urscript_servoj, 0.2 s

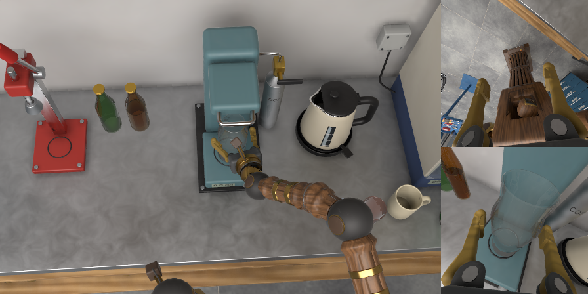R joints 120 32 12 79 30 35 -47, 686 -499 177, 77 -46 -44, -51 -86 0, 100. L joints 155 -11 40 64 -9 -90 41, 431 -30 444, 0 0 -100, 0 -100 0, 100. Torso joints 469. Camera 302 20 1510, 27 -32 -91, -75 -66 1
servoj([2.0893, 0.5652, 0.2070, 1.3757, 0.5317, 0.6066, -0.8160]) # right
rq_move(1) # right
servoj([2.6982, -0.1890, 0.6989, 1.1099, -0.1592, -1.5644, 0.7069]) # left
rq_move(0) # left
set_torso([0.469])

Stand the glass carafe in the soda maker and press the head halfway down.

servoj([2.2634, 0.5870, 0.1653, 1.6143, 0.5316, 0.7096, -0.8139]) # right
rq_move(39) # right
servoj([2.6991, -0.1886, 0.6991, 1.1111, -0.1592, -1.5635, 0.7069]) # left
